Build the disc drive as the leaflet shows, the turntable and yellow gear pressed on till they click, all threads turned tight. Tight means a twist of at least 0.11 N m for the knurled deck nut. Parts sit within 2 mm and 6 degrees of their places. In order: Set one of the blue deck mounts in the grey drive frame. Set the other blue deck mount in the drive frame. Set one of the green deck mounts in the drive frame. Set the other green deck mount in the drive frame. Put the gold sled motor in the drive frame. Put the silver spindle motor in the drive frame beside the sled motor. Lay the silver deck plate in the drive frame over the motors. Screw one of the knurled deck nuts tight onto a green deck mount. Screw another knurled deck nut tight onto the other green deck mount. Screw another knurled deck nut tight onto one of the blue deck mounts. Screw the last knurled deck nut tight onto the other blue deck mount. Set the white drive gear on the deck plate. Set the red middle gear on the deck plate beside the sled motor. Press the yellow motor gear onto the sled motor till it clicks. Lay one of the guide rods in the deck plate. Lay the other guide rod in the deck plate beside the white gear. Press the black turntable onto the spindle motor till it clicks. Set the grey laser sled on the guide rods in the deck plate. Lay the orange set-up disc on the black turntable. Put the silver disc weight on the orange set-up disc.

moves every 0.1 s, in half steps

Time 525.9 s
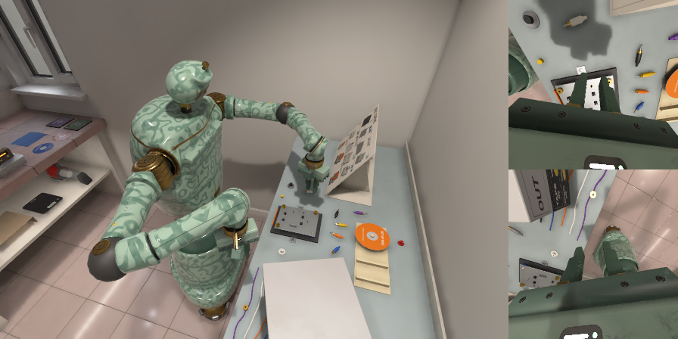C539 R484675359500600500403500475032e417630332 L550691446501600499573499432021e532641517

R502500468500566500500 L474490605
R500500468498566501500 L473494607
R500500468498568501500 L473494607
R502504468500568500500 L473494605
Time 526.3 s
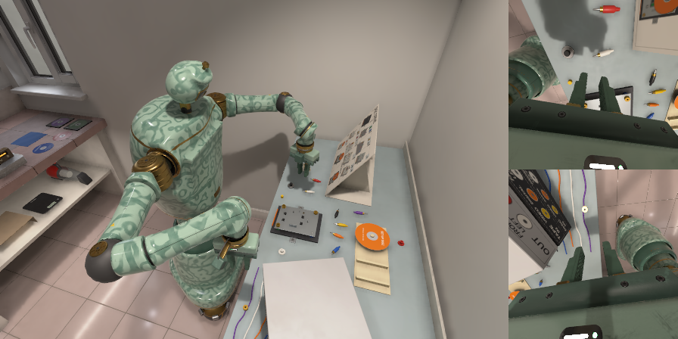C539 R485676352500600500403500525032e416631332 L544689468500600499573499432021e531639540

R500508468500566500500 L473494605
R500514468498566501500 L473494605
R500518473498568501500 L473494607
R502522479500568500500e496498499 L473496607
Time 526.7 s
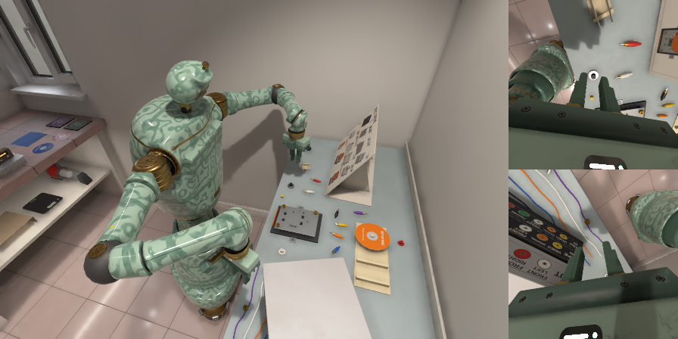C539 R485679345500600500427500568032e414633332 L539687490500600499573499432021e523638561

R500530481500562500500e496504501 L474496605
R501556483500542500500e494514500 L476496598502500499500
R500586485500518500500e494520500 L477496587
R499594490e500518500 L481496571
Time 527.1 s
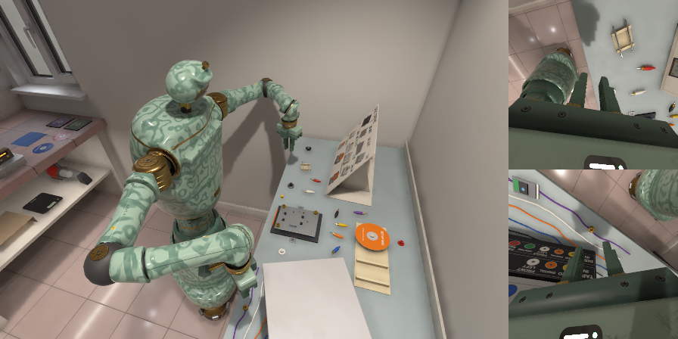C539 R486691341500600500451500587032e413635332 L534687511501600500573499432021e511637579

R499588496 L486496555
R500574500 L491498532
R501558502
R500532500 L501500502
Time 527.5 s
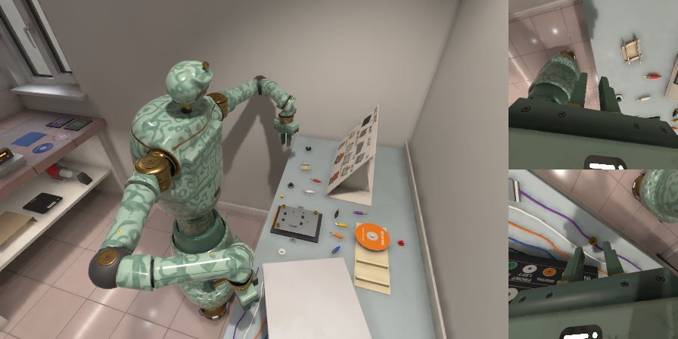C539 R486707341500600500451500587032e415638332 L532686518500600500573499432021e505637585

hold
hold
hold
R500516500500502500500
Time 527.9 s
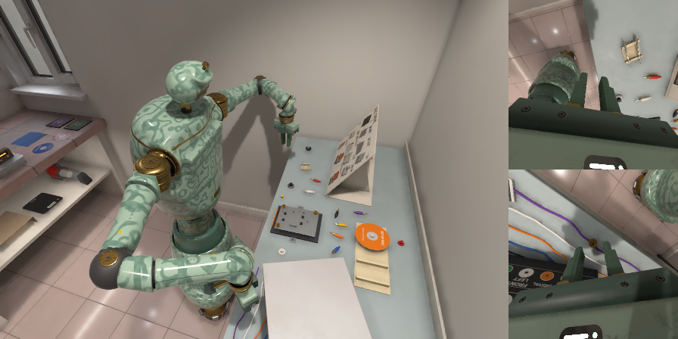C539 R485708341500600500451500587032e415639332 L532686518500600500573500432021e505637585

R501534502
R501536502
R500526500
R500514500
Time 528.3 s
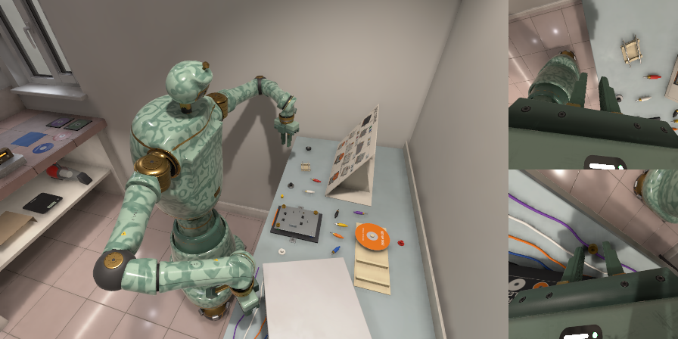C539 R486715341500600500452500588032e416641332 L532686518500600500573500432021e505637585

hold
hold
R498498501498500501477
hold
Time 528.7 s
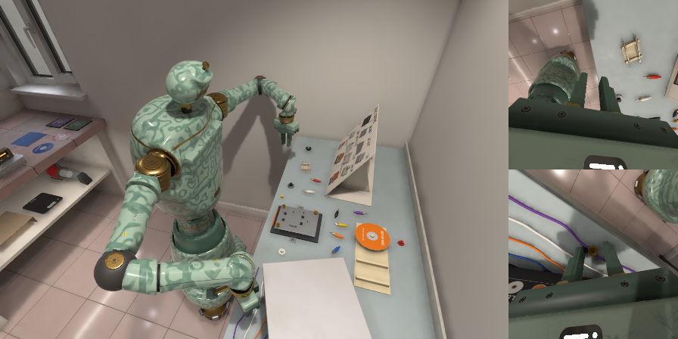C539 R486716341500600500452500588020e416641332 L532686518500600500573500432021e505637585

hold
hold
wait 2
R500488500
R500476500
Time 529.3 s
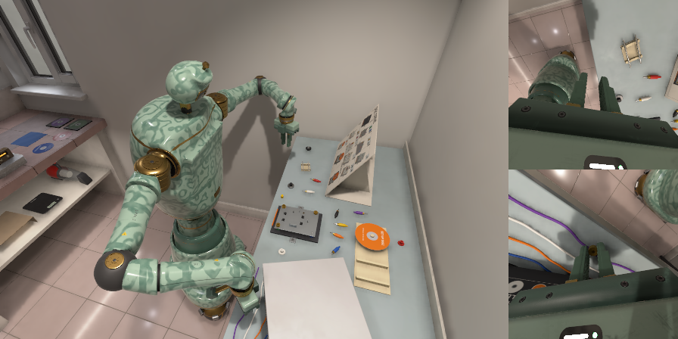C539 R486715341500600499452500588015e416641332 L532686518500600500573500432021e505637585

R500460500
R498448501
R500426500
R500406500
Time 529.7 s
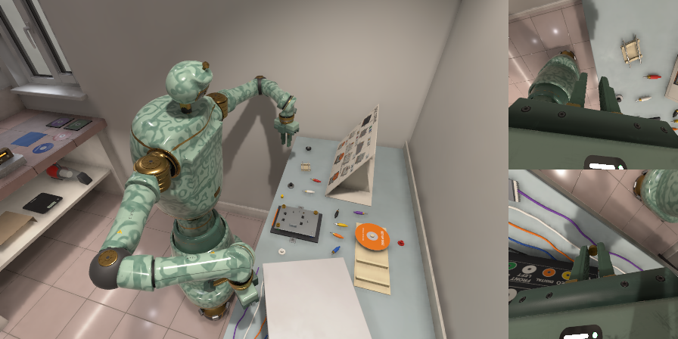C539 R486704341500600499452501588015e414638332 L532686518500600500573500432021e505637585

R499394504
R501394510502496499500
R507402529502476499500
R515418554501452502500
